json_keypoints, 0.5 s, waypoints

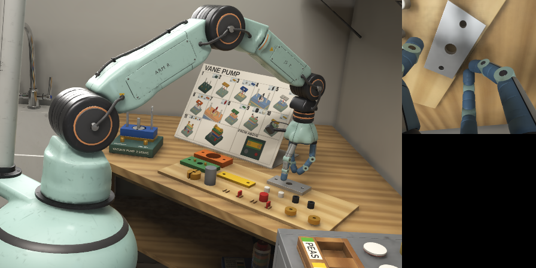R 576 -214 55, 1 -1 -100, 100 -1 1, 45, tips 0 -74 147, 8 4 147, -7 4 147. Base. Camera -626 -762 558, 76 57 -31, 62 -78 7
{"arm": {"points": [574.9, -213.2, 175.4, 543.4, -213.8, 55.1, 608.2, -214.2, 55.7], "thumb": [0.0, -74.3, 146.5], "index": [7.5, 3.8, 147.0], "middle": [-7.4, 4.0, 147.0]}, "base": [0.0, 0.0, 0.000]}

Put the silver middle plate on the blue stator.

{"arm": {"points": [574.7, -212.7, 140.5, 543.6, -213.5, 20.2, 607.7, -213.4, 20.7], "thumb": [0.0, -74.0, 146.2], "index": [6.5, 5.1, 146.5], "middle": [-6.6, 3.7, 146.6]}, "base": [0.1, 0.0, 0.000]}
